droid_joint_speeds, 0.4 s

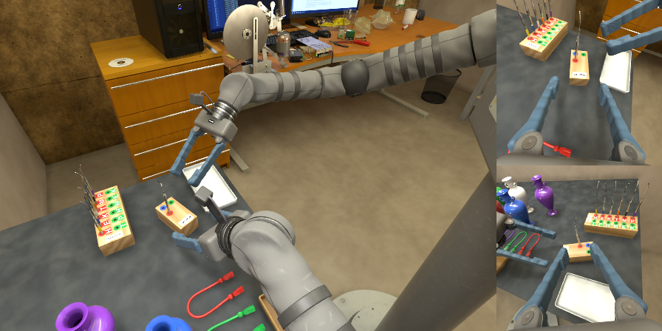R joints 58 12 -56 64 -111 59 -58, 690 104 116, 26 79 -56, 95 -31 0, 46. L joints 23 44 -35 111 -160 57 2, 616 199 63, 72 -36 -60, -45 -89 0, 84. Camera 372 532 586, 26 -71 -66, -94 -34 -1

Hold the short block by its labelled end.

[0.00, -0.04, 0.00, -0.07, 0.01, -0.02, -0.03, 0.63, 0.02, -0.03, -0.01, -0.04, 0.00, -0.01, -0.01, 0.32]
